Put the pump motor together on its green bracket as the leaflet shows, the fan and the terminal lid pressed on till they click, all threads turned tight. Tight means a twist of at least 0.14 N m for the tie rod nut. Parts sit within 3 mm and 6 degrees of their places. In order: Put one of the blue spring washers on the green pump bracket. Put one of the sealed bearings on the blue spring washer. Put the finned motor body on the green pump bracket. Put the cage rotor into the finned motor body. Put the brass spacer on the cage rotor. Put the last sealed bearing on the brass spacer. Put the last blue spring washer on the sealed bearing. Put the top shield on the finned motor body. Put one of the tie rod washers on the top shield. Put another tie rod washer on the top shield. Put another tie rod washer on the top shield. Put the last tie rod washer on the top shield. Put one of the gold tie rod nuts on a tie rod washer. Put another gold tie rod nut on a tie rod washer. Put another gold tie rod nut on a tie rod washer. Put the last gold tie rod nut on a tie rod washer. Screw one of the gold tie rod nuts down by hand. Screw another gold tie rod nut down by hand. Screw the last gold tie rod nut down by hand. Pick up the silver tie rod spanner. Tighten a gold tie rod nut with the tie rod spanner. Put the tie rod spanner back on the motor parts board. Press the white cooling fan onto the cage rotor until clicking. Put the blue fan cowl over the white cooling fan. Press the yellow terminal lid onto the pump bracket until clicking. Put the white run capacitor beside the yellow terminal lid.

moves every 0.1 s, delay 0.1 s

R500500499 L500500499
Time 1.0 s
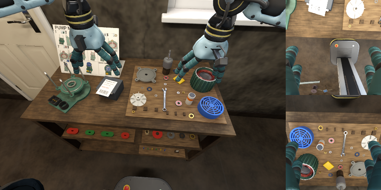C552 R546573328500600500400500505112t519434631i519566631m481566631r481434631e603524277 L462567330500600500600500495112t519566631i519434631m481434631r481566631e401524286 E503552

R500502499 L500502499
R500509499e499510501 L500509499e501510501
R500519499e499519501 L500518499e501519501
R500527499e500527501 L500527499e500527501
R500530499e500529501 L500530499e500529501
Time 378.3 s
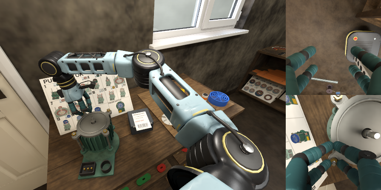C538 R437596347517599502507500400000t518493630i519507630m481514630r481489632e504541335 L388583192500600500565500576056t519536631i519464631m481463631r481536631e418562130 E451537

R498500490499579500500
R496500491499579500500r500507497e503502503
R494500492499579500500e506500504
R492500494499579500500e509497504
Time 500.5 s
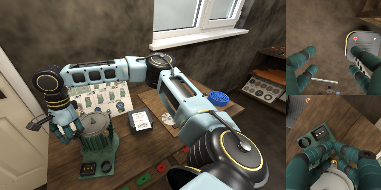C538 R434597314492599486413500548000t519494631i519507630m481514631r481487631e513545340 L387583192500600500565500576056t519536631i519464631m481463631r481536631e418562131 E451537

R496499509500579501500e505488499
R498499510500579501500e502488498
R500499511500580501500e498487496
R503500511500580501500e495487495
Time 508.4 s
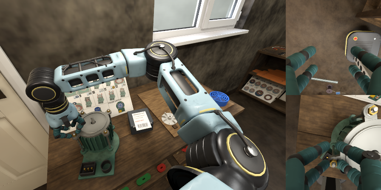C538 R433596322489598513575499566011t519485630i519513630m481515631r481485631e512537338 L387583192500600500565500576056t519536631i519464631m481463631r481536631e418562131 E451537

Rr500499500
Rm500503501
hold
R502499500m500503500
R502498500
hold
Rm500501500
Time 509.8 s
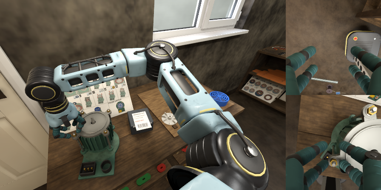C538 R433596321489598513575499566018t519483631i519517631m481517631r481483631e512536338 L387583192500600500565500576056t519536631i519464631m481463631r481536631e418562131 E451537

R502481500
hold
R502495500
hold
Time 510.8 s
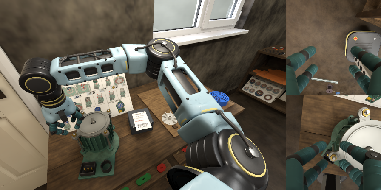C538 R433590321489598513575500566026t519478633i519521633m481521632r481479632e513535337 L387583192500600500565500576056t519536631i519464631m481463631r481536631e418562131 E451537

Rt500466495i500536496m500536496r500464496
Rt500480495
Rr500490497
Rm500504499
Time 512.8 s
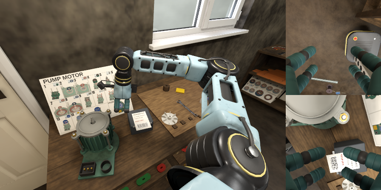C538 R479594348487599498486500599022t519482609i519520609m481519610r481480610e559549339 L387583192500600500565500576056t519536631i519464631m481463631r481536631e418562131 E451537

R559523532501465497500t500502499i500498499m500497499r500503499
R559523532501465497500t500503498i500494497m500493497r500507497
R559523532502465497500t500498501i500499501m500499501r500501501
R559522532502465497500
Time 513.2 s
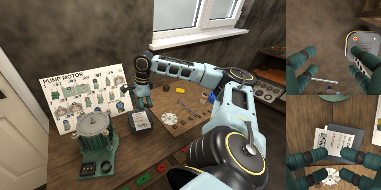C538 R497601358491599495450500586015t519485608i519516607m481515607r481485607e572555334 L387583192500600500565500576056t519536631i519464631m481463631r481536631e417562131 E451537

R559522532502465497500
R559522532502465497500
R559522532502465497500
R559522532503465498500e514508486
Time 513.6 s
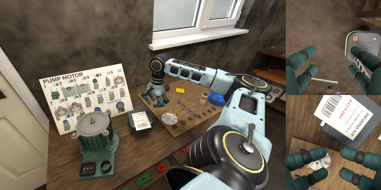C538 R515608369495600494421499561018t519483609i519517609m481516609r481484609e579558328 L387583192500600500565500576056t519536631i519464631m481463631r481536631e417562131 E451537

R559522532503464498500e511508488
R559522532503464498500e510508489
R559522531503465498500
R559523531503465499500
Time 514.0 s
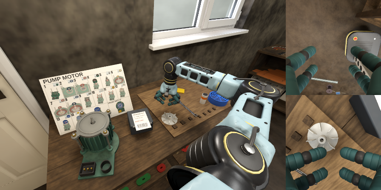C538 R533615379498600495403499526018t519483609i519517609m481517609r481484609e584560324 L387583192500600500565500576056t519536631i519464631m481463631r481536631e417562131 E451537

R559523531503465499500
R559522531503465499500
R559522531503465499500
R557521530503466499500
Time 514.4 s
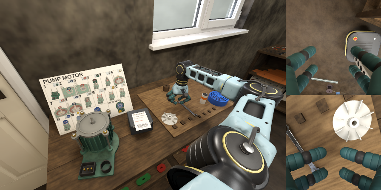C538 R552622389499600497401499488018t519483609i519517609m481517609r481484609e585561322 L387583192500600500565500576056t519536631i519464631m481463631r481536631e417562131 E451537

R554519528503468499500
R543514523503475499500
R528509514503484499500
hold
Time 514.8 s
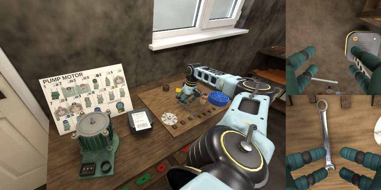C538 R567628398499600499410499457018t519483609i519517609m481517609r481484609e583560324 L387583192500600500565500576056t519536631i519464631m481463631r481536631e417562130 E451537

hold
hold
hold
hold
hold
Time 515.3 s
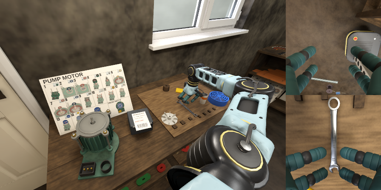C538 R569629399500600500412500453018t519483609i519517609m481517609r481484609e582560325 L387583192500600500565500576056t519536631i519464631m481463631r481536631e417562131 E451537

R500499499
R499499498
hold
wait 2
R498510501
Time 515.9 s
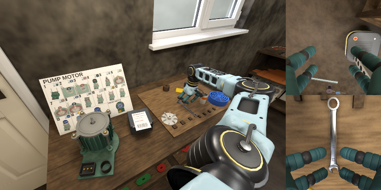C538 R569629399500600500412500453018t519483609i519517609m481517609r481484609e582560325 L387583192500600500565500576056t519536631i519464631m481463631r481536631e417562131 E451537

R497521502499499500500
R498531502
R498533501
R500528500
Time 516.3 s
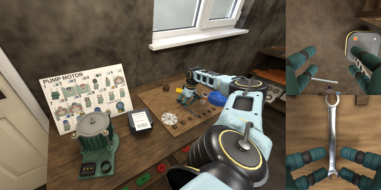C538 R568636399500600499412500452018t519483609i519517609m481517609r481484609e580560327 L387583192500600500565500576056t519536631i519464631m481463631r481536631e417562131 E451537

R501519499
R501511499
hold
hold
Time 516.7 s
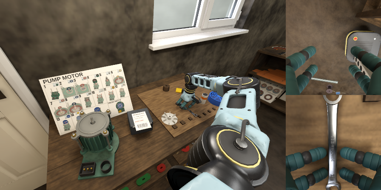C538 R568642400500600499412500452018t519483609i519517609m481517609r481484609e578560329 L387583192500600500565500576056t519536631i519464631m481463631r481536631e417562131 E451537

hold
hold
Rt500505500i500495500m500495500r500505500
hold
Rt500505500m500495500r500505500
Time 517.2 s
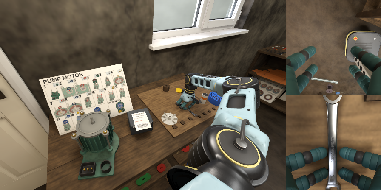C538 R568643400500600499412500452013t519486609i519515609m481515609r481486609e577560329 L387583192500600500565500576056t519536631i519464631m481463631r481536631e417562131 E451537

Rt500505500i500495500m500495500r500505500
Rt500503500m500500501r500499500
Rt500500499i500500501m500499500r500501500
Rt500502498i500498498m500496497r500504497
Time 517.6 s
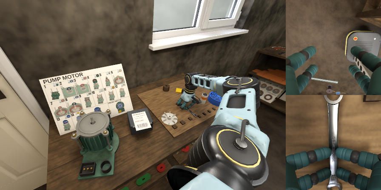C538 R568642400500600499412500452005t519490609i519511609m481511609r481489609e577560329 L387583192500600500565500576056t519536631i519464631m481463631r481536631e417562131 E451537

Rt500503498i500497498m500495497r500505497
hold
Ri500496498r500505498
Rt500503498m500495497r500506497
Rt500504498i500495497m500494497
Ri500494496m500493496r500507496
hold
Rt500505497i500493495m500492495r500508495
R500499499
R500495499t500506496i500492494m500491494r500509494
R500492499
R500489499t500506495i500490493m500489492r500510492
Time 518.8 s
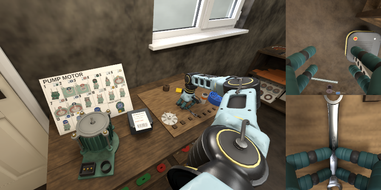C538 R568642400500600499412500452004t519491609i519510608m481511609r481490609e578560329 L387583192500600500565500576056t519536631i519464631m481463631r481536631e417562130 E451537

R501490499
hold
R500496499
hold
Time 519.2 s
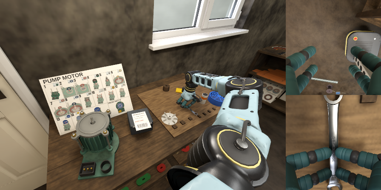C538 R568639400500600499412500452004t519490609i519510609m481511609r481490609e579560328 L387583192500600500565500576056t519536631i519464631m481463631r481536631e417562131 E451537

hold
hold
R500494499
R498489498500499500500
R491484494500496501500
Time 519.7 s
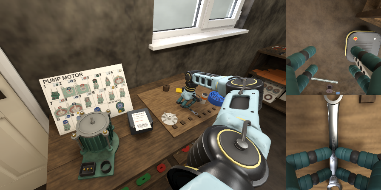C538 R568638400500600499412500452004t519490609i519510609m481511609r481490609e579560328 L387583192500600500565500576056t519536631i519464631m481463631r481536631e417562130 E451537

R481481488500493501500
R469478480500489500500
R457475474500486500500e513505486
R449473469500483500500
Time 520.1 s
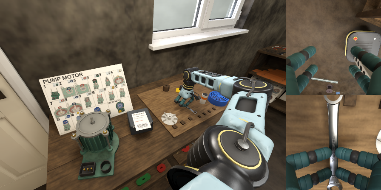C538 R561633396500600499416500445004t519490609i519510609m481510609r481490609e582560325 L387583192500600500565500576056t519536631i519464631m481463631r481536631e417562130 E451537

R443471466500481500500
R441471465500480500500
R440471464500479500500
R440471463499479501500
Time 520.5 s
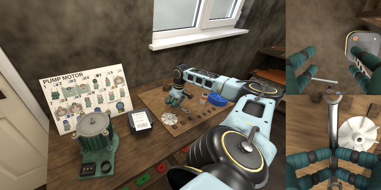C538 R544624386501600501429501429004t519490609i519510609m481510609r481490609e585561322 L387583192500600500565500576056t519536631i519464631m481463631r481536631e417562131 E451537

R439471463499479501500
R439471463499479501500
R439471463499479500500
R439472463499479500500
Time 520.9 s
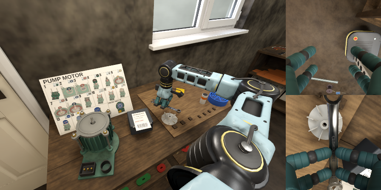C538 R525615375500600501447501415004t519490609i519510609m481510609r481490609e583560324 L387583192500600500565500576056t519536631i519464631m481463631r481536631e417562131 E451537

R439472463499479500500
R439472463499479501500
R440472463499479501500
R442472464499480501500
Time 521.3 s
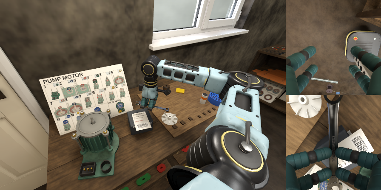C538 R508607365501600501465501406004t519490609i519510609m481511609r481490609e576557331 L387583192500600500565500576056t519536631i519464631m481463631r481536631e417562131 E451537

R445473466499481500500e459484522
R452477470499483500500e463482518
R461482476499486501500
R475491484
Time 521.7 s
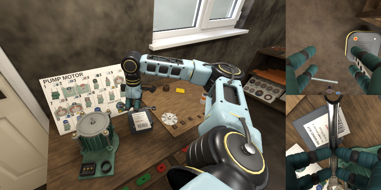C538 R488598353501600501487501401004t519490609i519510609m481511609r481490609e564552338 L387583192500600500565500576056t519536631i519464631m481463631r481536631e418562131 E451537

R487500491
R495507496
R498510498500499500500
R499510499
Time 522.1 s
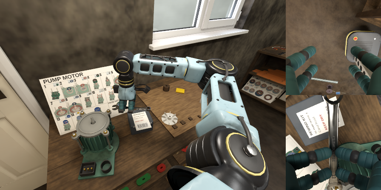C538 R484598350500600500493500400004t519490609i519510609m481511609r481490609e559550340 L387583192500600500565500576056t519536631i519464631m481463631r481536631e418562131 E451537

R499508499
hold
hold
hold
